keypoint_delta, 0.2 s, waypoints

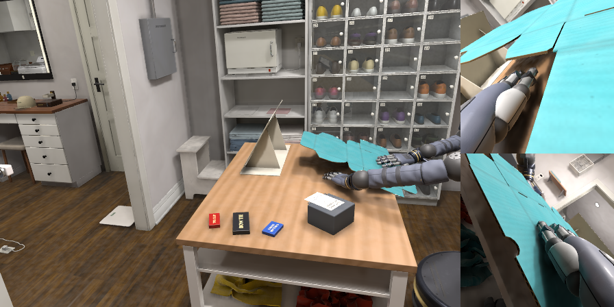R 705 738 1505, -66 74 8, -70 -58 -42, 30, tips 55 104 74, 26 144 95, 4 154 101, -17 145 97, -40 121 87. L 431 729 1336, -8 93 36, 20 37 -91, 29, tips 55 -104 74, 27 -143 97, 4 -153 102, -18 -145 96, -40 -123 85. Base. Camera 1523, -3 36 93, 100 7 0

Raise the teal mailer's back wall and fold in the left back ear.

R497504500507504506499501502t502497503i502497503m500499501r500499501l500502497 L498505526501497511507499503t500500500i500500500r500501501 B500500500
